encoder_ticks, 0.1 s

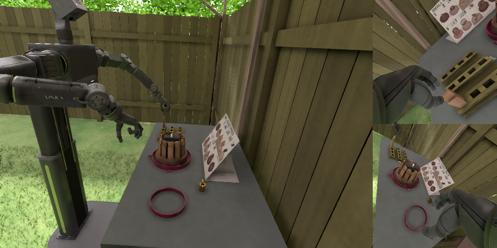R joints 93 90 -104 118 95 -44 -16, 433 -329 370, 0 0 -100, 76 65 1, 50, tips 13 8 105, 20 70 105, 5 71 105, -8 33 55, -17 32 50. L joints 62 78 -106 74 118 -11 -26, 455 543 180, 0 0 -100, -100 0 0, 21, tips 12 -23 105, 20 -56 105, 5 -56 105, -9 -34 55, -19 -34 49. Torso joints 923. Base. Camera 652 -977 715, -1 92 -39, 100 3 5
3109,3070,863,3396,3125,1548,1865,50,13,8,105,20,70,105,5,71,105,-8,33,55,-17,32,50,2755,2939,843,2894,3396,1924,1756,21,12,-23,105,20,-56,105,5,-56,105,-9,-34,55,-19,-34,49,923,0,0,2048

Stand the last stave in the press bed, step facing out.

3109,3070,863,3396,3125,1547,1865,50,12,8,105,20,71,105,5,70,105,-8,33,55,-18,32,49,2681,2914,900,2861,3466,1940,1678,15,13,-27,104,20,-55,105,5,-53,105,-9,-34,55,-18,-33,50,923,0,0,2048
